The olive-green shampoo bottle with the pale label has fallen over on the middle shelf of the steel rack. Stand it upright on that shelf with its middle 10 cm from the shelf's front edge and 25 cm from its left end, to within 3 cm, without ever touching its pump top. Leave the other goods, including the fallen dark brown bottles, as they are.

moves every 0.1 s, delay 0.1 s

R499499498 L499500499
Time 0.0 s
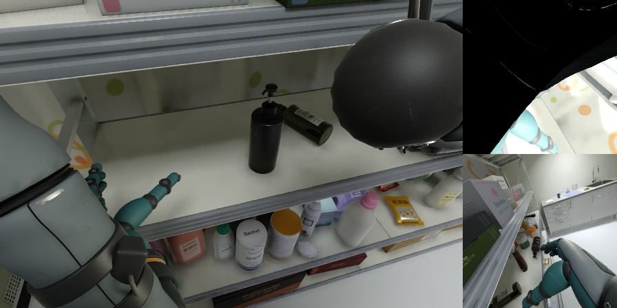C545 R553536320508558581600499491096t515488623i521606624m504606625r487607622l472604602e580489261 L465565311511513599599500489096t515512623i521394624m504394625r487393622l472396602e458508278

R504501501498499499500t500505501i500495501m500495500r500495500l500497502
R512504506495498497500
R522507511492496495500t500504501i500495501m500495500r500495500l500497502
R530509513490494494500t500505501m500499500l500498501
R535512512488492492500t500509502i500496501m500499500e529522487 L500499498
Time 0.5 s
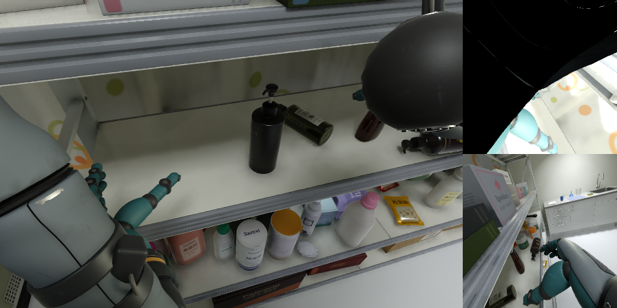C545 R562539325507566574600492497091t515494624i521599626m504601625r488601622l472600604e590497261 L465565311511513599599500489096t515512623i521394624m504394625r487393622l472396602e458508278

R538514509487491491500t500502500i500499500e524518477
R537514505488490491500t500497499i500501499m500499500e525524478
R535515503488489491500i500502499m500499500e527531481
R529522505489488492500e523532485
R523532509491486494500
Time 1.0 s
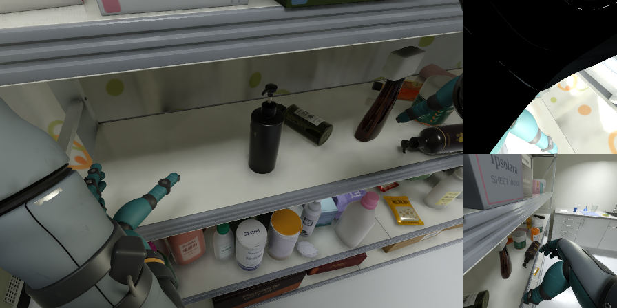C545 R581549329505581558595479522090t515494624i521599625m504600625r488600622l472600605e603512250 L465565311511513599599500489096t515512623i521394624m504394625r487393622l472396602e457508278

R512540513494486495500e513525497
R501545516497487497500e509520509
R490546520499489499500
R482543523500491499500
R477533525500492500500
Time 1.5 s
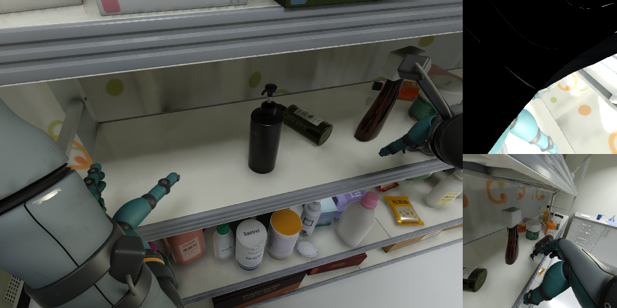C545 R580573339496585553586477545090t515494624i521599625m504600625r488600622l472600605e608526258 L465565311511513599599500489096t515512623i521394624m504394625r487393622l472396602e457508278

R477521524499494501500
R479514523499496501500e495576531
R478510526497497501500e484575534
R473504531496496502500
R471500531495496502500
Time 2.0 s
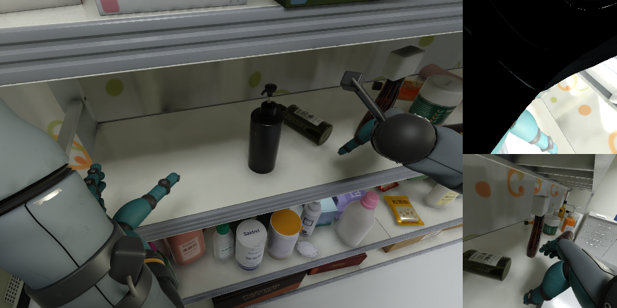C545 R569581352490587549583481552090t515494624i521599625m504600625r488600622l472600605e606555272 L465565311511513599599500489096t515512623i521394624m504394625r487393622l472396602e457508278

R476501524495497501500e474517531
R484499515497498501500e485502519
R494499505499499501500
hold
R500499498
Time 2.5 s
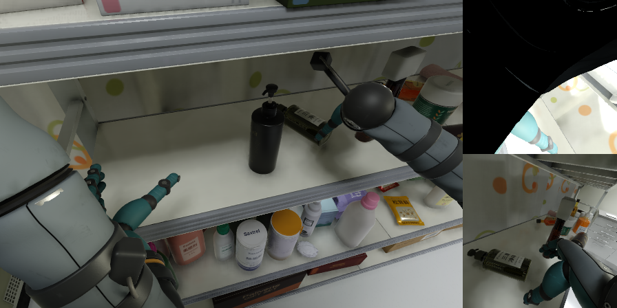C545 R560582362486590542581486557090t515494624i521599625m504600625r488600622l472600605e595565286 L465565311511513599599500489096t515512623i521394624m504394625r487393622l472396602e458508278

hold
R496502504498499500500t500502500i500498500r500497500l500499501
R492507514494498501500t500508501i500495501m500498500l500497501e488498514
R487511525490497501500t500503500i500498500r500499500l500501500e479495524
R483514533487497501500t500505501i500497501r500499500l500499500e470495530
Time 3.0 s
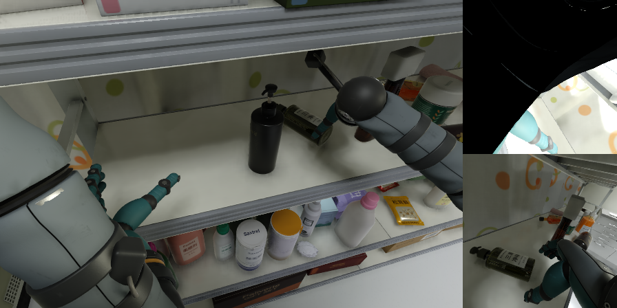C545 R557585368484593533580492560083t515499625i521596626m504598625r488598622l472596606e590565292 L465565311511513599599500489096t515512623i521394624m504394625r487393622l472396602e458508278

R482516535486497501500t500498500i500501500m500498500
R483516533487496500500
R485515527489497500500e465490524
R487513521492498500500e470489518
R490512514495499500500
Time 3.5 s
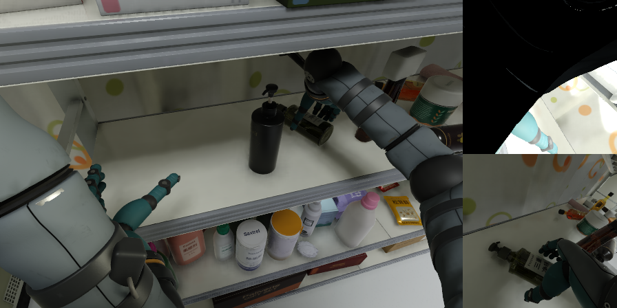C545 R549594384482598510576508564084t515498625i521596626m504597625r488597622l473594607e572560305 L465565310511513599599500489096t515512623i521394624m504394625r487393622l472396602e458508277

R493511507
R496508502500500499500
hold
hold
hold
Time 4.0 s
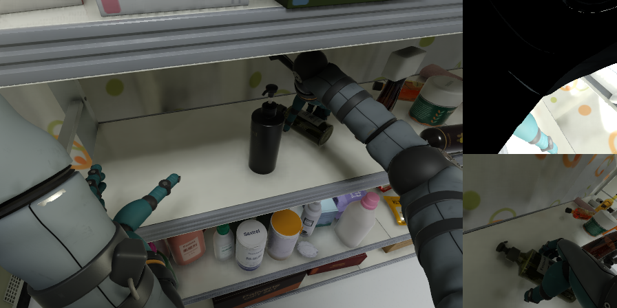C545 R547597386483598508576508564084t515498625i521596626m504597625r488597622l473594607e568561307 L465565310511513599599500489096t515512623i521394624m504394625r487393622l472396602e458508277

hold
hold
R498499497
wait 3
Rt500504500i500496500m500494500r500495500l500493502
Rt500509500i500490500m500489500r500489500l500488502
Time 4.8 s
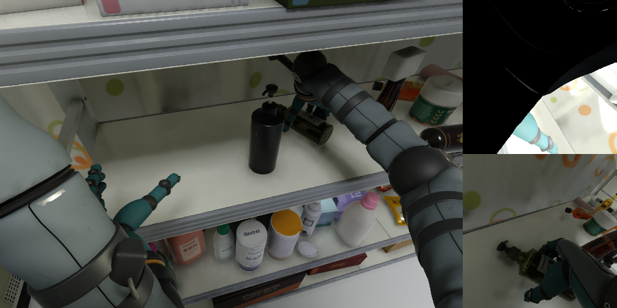C545 R547597386482598508576509564081t515499625i521595626m504595625r488596622l473591609e568561306 L465565310511513599599500489096t515512623i521394624m504394625r487393622l472396602e458508277

Rt500510500i500489500m500488500r500488500l499488501
Rt500509500i500490500m500488500r500488500l499505499
Rt500509500i500490500m500488500r500488500
Rt500509499i500489499r500488500
Rt500505499i500498499m500499499r500499500
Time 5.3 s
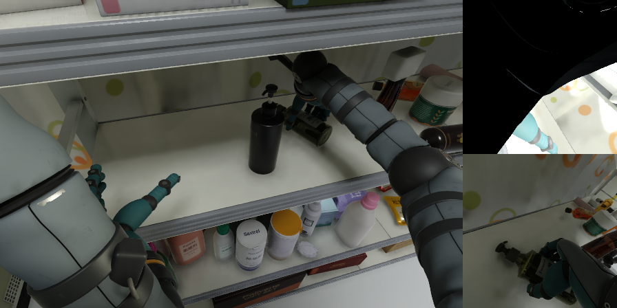C545 R547597386483598508576509564055t515509625i521579626m504578626r487578622l473589609e568561306 L465565310511513599599500489096t515512623i521394624m504394625r487393622l472396602e458508277

Rt501524497i500493499m500497499r500498499l500501500
Rt502541491i500485498m500493498r500497499l500499500
Rt503543488i499480496m500489497r500494499
R500495498501499500500t502544486i499474494m501484496l500498501
R500489496503498500500l500498501
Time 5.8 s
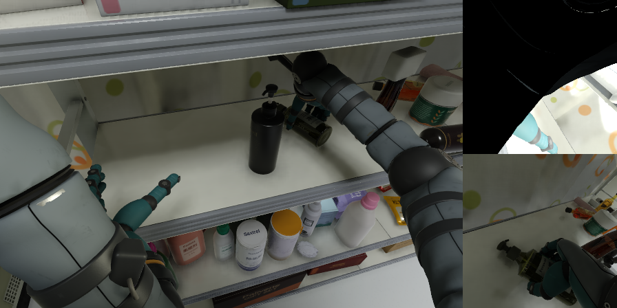C545 R547597386482598508576508565052t517513624i520581625m504580625r487579622l473588609e568561306 L465565310511513599599500489096t515512623i521394624m504394625r487393622l472396602e458508277

R502484493505497500500
R505481489506496500500l500501500
R507481485506495499500
R507484484506494499500
R505491487504496500500
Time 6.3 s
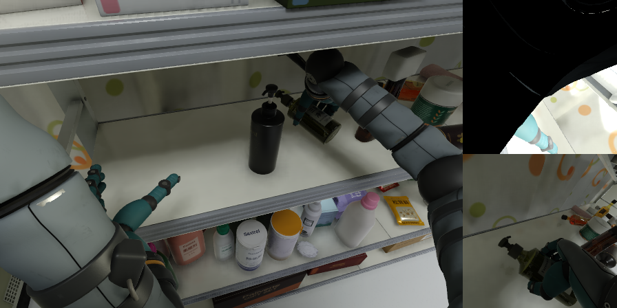C545 R550589380482597517570500571050t516514624i520580625m504579625r487579622l473587610e579561301 L465565310511513599599500489096t515512623i521394624m504394625r487393622l472396602e458508277

hold
hold
R499498499t500541487r501493499
hold
hold
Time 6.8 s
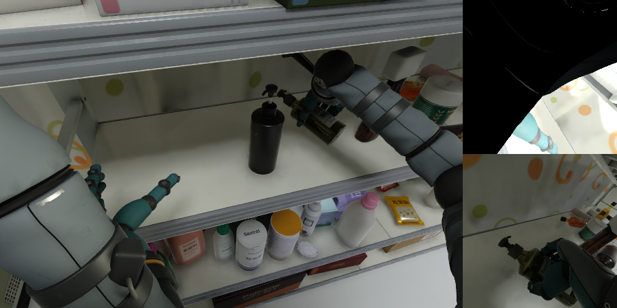C545 R550589379481597518569500572050t516514624i520579625m504579625r487579622l473588610e581561300 L465565310511513599599500489096t515512623i521394624m504394625r487393622l472396602e458508277

hold
R500497498
hold
R500498498
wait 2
R504496488503496501500
R510493475506493503500
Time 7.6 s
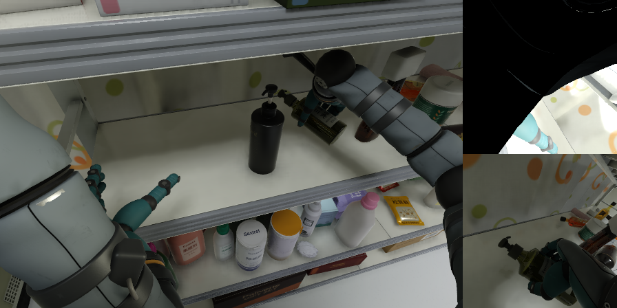C545 R551589379481596518569500573050t516514624i520579625m504579625r487579622l473588610e581561299 L465565310511513599599500489096t515512623i521394624m504394625r487393622l472396602e458508277

R515491462509491504500
R516490454510489505500
R513489451509488506500 L499500498
R509488452508488506500
R505487452507488506500
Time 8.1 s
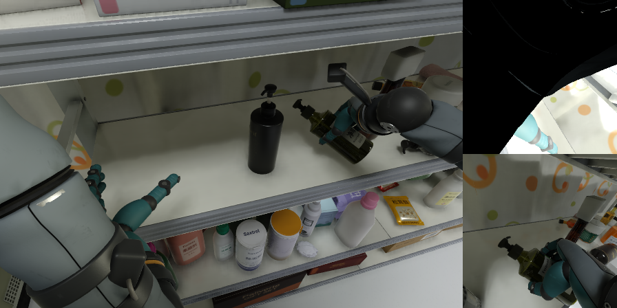C545 R558584355466589530552491585050t515514624i520579625m504579625r487579622l473588610e607548270 L465565311511513599599500489096t515512623i521394624m504394625r487393622l472396602e457508278

R502486450506487508500e512446439
R500486449506487510500e503454436
R499487451506488512500
R496490458505489513500
R494493466505489514500t501542487i501476495m500485496
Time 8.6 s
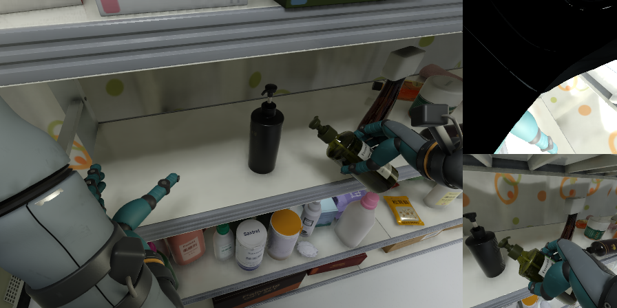C545 R557577330443577530533488593050t515514624i520579625m504579625r487579622l473588610e609525238 L465565311511513599599500489096t515512623i521394624m504394625r487393622l472396602e457508278

R492496474505489515500
R491498482505490516500
R490500488505491516500
R488502491504492516500
R484503494504493516500
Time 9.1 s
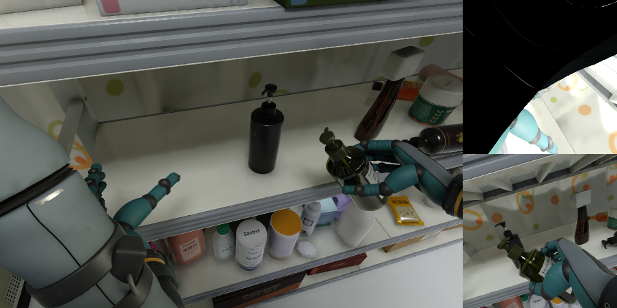C545 R551576321419553524520487597050t514514624i521579625m504579625r487579622l473588610e608525232 L465565311511513599599500489096t515512623i521394624m504394625r487393622l472396602e457508278

R481503496504493516500
R478504498504494517500
R475505499504495517500
R468503500504496517500t504542487e505535526
R461501501504497518500e504531536
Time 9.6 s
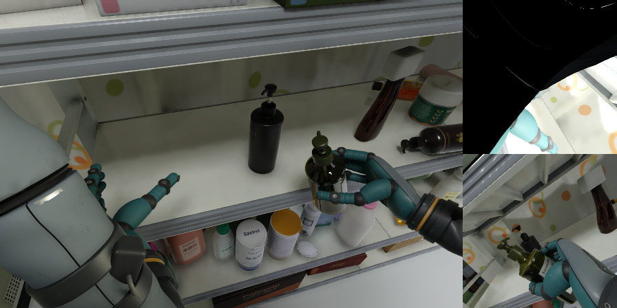C545 R537578321404522518514484598050t513514624i521579625m504579625r487579622l473588610e612541242 L465565311511513599599500489096t515512623i521394624m504394625r487393622l472396602e457508278

R455498502503499517500
R450498505501501515500
R447497508499504512500
R447498509498506508500
R448498511498508506500
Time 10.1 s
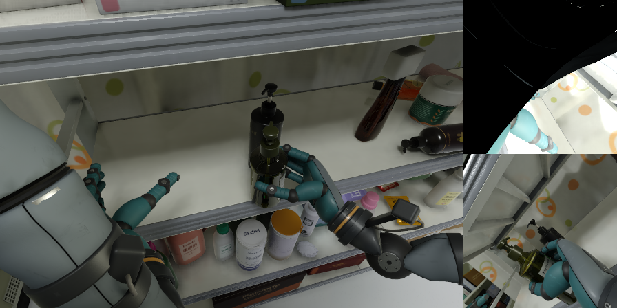C545 R510576325402496521522488597050t514514624i521579625m504579625r487579622l473588610e604551276 L465565311510513599599500489096t515512623i521394624m504394625r487393622l472396602e457508277

R449497514497510505500
R452499519497511503500
R457500525498513501500t505542487r501492498e445515542
R466502528499514501500e447513531
R476505527499514500500e457512520
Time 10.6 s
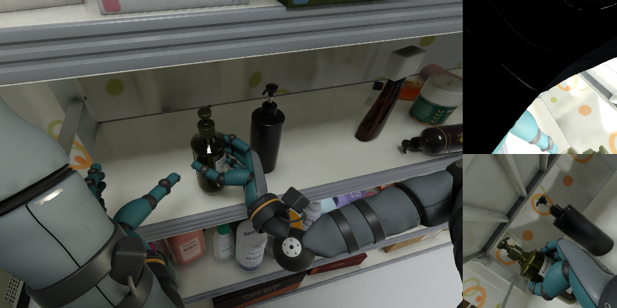C545 R487577338410492543543494590050t515514624i521579625m504579625r488579621l473588610e577560303 L465565311510513599599500489096t515512623i521394624m504394625r487393622l472396602e458508277

R486507521499513499500e468512511
R493508513500512500500e476512506
R496508507500510500500e479511504
R498507502500508499500e484509502
R499505499500506500500
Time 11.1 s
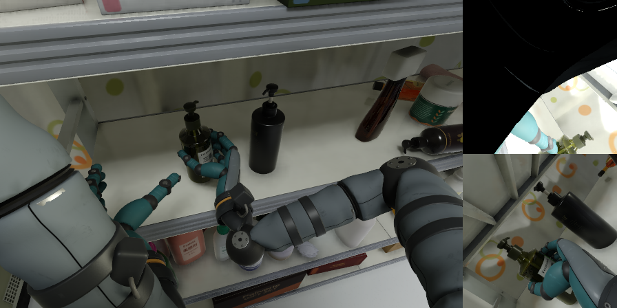C545 R483582346421494560561494579050t515514624i521579625m504579625r488579621l473588610e564566306 L466565311511513599599500489096t515512623i521394624m504394625r487393622l472396602e458508277

R499503499500504500500
R500502499500502500500
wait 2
R499501499t502540489i499477496r500494499
R499502498t500520497i500489499m500493499r500497500
Rt499500500i501500500m500500501r500501500
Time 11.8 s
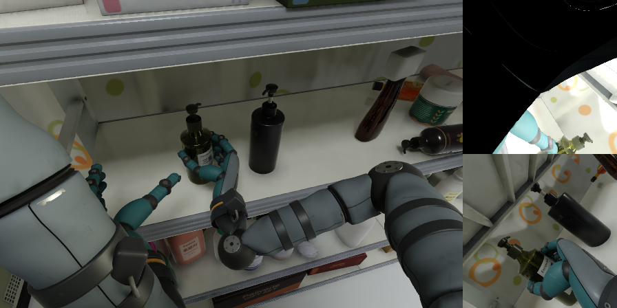C545 R483583346423493563564494577050t517514624i521579625m504578625r488578621l473588610e562568307 L465565311511513599599500489096t515512623i521394624m504394625r487393622l472396602e458508278

Rt500499500i500501500m500501500
R498501499t499499500i500501500m500501500r500502500l500502499
Rt499499500i499501500m500502499r500502500l500503499
Rt500497500i500503500m500503500r500503500l500504499
Rt499492500i500509500m500508500r500508500l500508497
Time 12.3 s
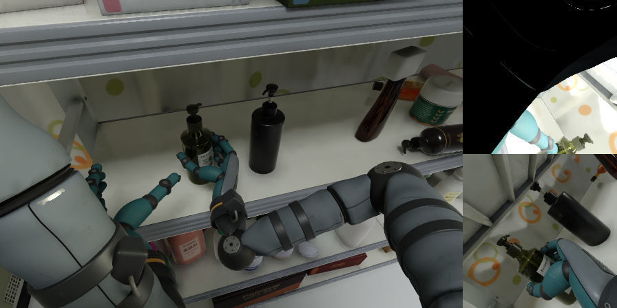C545 R483584346423493563564494577056t517511624i521582625m504581625r488581621l473588609e562568307 L465565311511513599599500489096t515512623i521394624m504394625r487393622l472396602e458508278

Rt499489500i500513500m500513500r500513500l499512495
Rt499489500i500512500m500512500r500512500l500510495
Rt499494500i500505500m500506500l499507496
Rr500502500l500503499
Rl499502499
